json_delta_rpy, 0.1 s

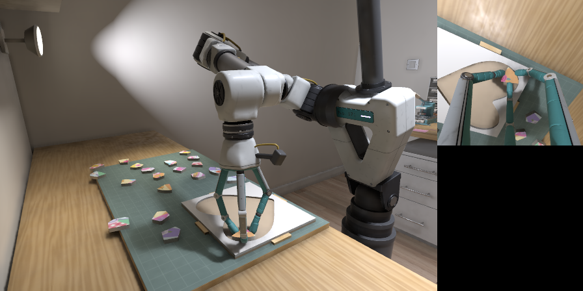R 548 87 835, 0 9 -100, 100 1 0, 26, tips 0 -20 199, 17 10 199, -17 9 199. Base. Camera 794 505 1169, -40 -87 -28, -90 43 -3

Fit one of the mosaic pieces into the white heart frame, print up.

{"arm": {"grip": 0.07, "thumb": {"thumb_x": 0.0, "thumb_y": -3.1, "thumb_z": 0.6}, "index": {"index_x": 4.5, "index_y": 2.0, "index_z": 1.0}, "middle": {"middle_x": -4.5, "middle_y": 2.0, "middle_z": 1.5}}}
